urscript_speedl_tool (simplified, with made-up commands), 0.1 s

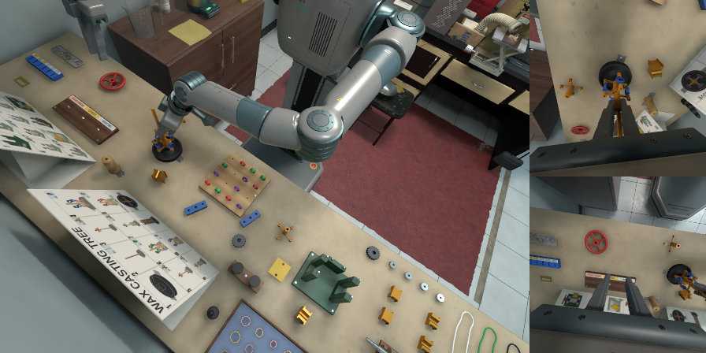R -468 621 744, -10 98 -14, 81 0 -58, 35. L -252 723 529, -49 86 10, -20 0 -98, 15. Base. Camera 1696, 11 88 46, 99 -12 0

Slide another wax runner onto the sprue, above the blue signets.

right: speedl(in_tool([0.000, 0.000, 0.000, 0.00, 0.00, 0.00]), a=5)
right: rq_move(185)
left: speedl(in_tool([0.004, 0.000, 0.004, 0.00, 0.00, 0.00]), a=5)
left: rq_move(255)
set_base([0.000, 0.000, 0.00])
